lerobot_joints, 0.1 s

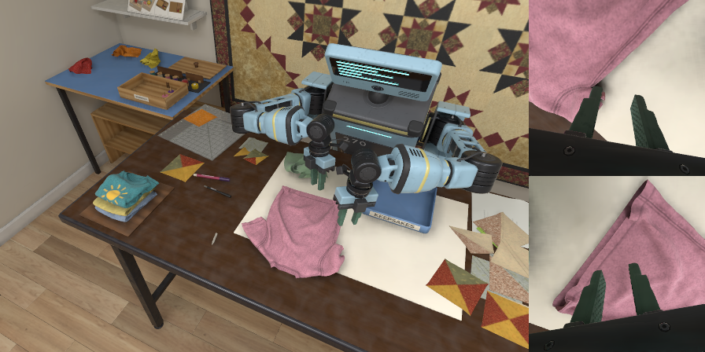R joints 127 33 -76 119 -85 96 -60, 434 -89 84, 14 10 -98, 54 83 17, 29. L joints 138 19 -93 85 -78 89 -75, 554 53 95, 10 -5 -99, -62 78 -10, 35. Torso joints 347. Base. Camera 1265 152 900, -65 -35 -68, -46 89 -1
{"right_j1.pos": 127.1, "right_j2.pos": 32.8, "right_j3.pos": -76.0, "right_j4.pos": 119.3, "right_j5.pos": -85.2, "right_j6.pos": 96.1, "right_j7.pos": -59.5, "right_grip.pos": 26, "left_j1.pos": 138.0, "left_j2.pos": 19.1, "left_j3.pos": -92.6, "left_j4.pos": 85.4, "left_j5.pos": -78.5, "left_j6.pos": 89.3, "left_j7.pos": -74.8, "left_grip.pos": 32, "t1.pos": 347.5, "forward.pos": 0.0, "left.pos": 0.0, "turn_left.pos": 0.0}

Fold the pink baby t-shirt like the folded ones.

{"right_j1.pos": 128.1, "right_j2.pos": 29.0, "right_j3.pos": -77.3, "right_j4.pos": 117.4, "right_j5.pos": -85.6, "right_j6.pos": 95.8, "right_j7.pos": -66.0, "right_grip.pos": 26, "left_j1.pos": 137.3, "left_j2.pos": 17.3, "left_j3.pos": -92.6, "left_j4.pos": 79.6, "left_j5.pos": -78.9, "left_j6.pos": 90.6, "left_j7.pos": -85.5, "left_grip.pos": 32, "t1.pos": 346.8, "forward.pos": 0.0, "left.pos": 0.0, "turn_left.pos": 0.0}
